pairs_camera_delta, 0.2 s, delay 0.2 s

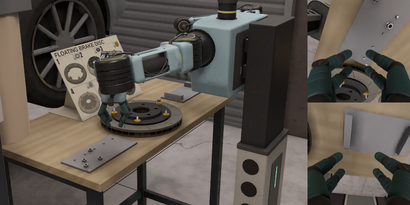R 143 -127 2019, 9 95 31, 40 -32 86, 59, tips 19 -37 131, 19 38 131, -19 37 131, -19 -37 131. L -133 63 1550, 1 89 45, -100 -1 4, 25, tips 19 21 131, 19 -20 131, -19 -20 131, -19 20 131. Base. Camera 1546, 0 -94 -35

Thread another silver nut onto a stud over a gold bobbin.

R: position x=+0 y=+0 z=+0 grip=-1 thumb thumb_x=+0 thumb_y=+0 thumb_z=+0 index index_x=+0 index_y=+0 index_z=+0 middle middle_x=+0 middle_y=+0 middle_z=+0 ring ring_x=+0 ring_y=+0 ring_z=+0 | L: position x=-47 y=+77 z=-71 rotation rx=-0.7 ry=-21.7 rz=-7.6 grip=+1 thumb thumb_x=+0 thumb_y=+0 thumb_z=+0 index index_x=+0 index_y=-1 index_z=+0 middle middle_x=+0 middle_y=+0 middle_z=+0 ring ring_x=+0 ring_y=+0 ring_z=+0 | base forward=+0 left=+0 turn_left=+0.0
